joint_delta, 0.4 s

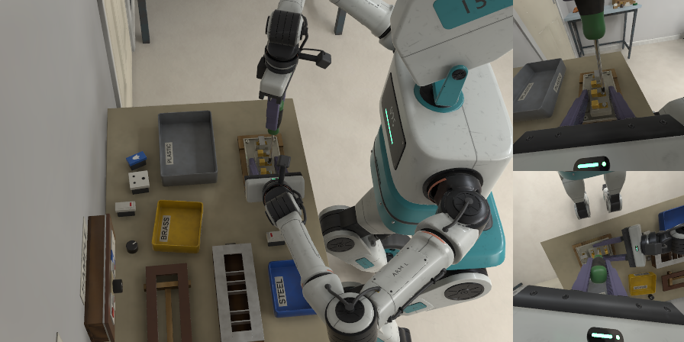R joints 117 20 -85 95 -63 102 -82, 392 -49 196, 0 0 -100, 34 94 0, 29. L joints 87 45 -104 118 -75 20 -28, 402 -49 29, 9 -85 -51, -99 -11 0, 50. Torso joints 205. Base. Camera 510 872 1243, -6 -59 -80, -100 2 5

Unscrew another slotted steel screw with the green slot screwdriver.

R559503427499546452994472 L502495491495492506507500 B500500500
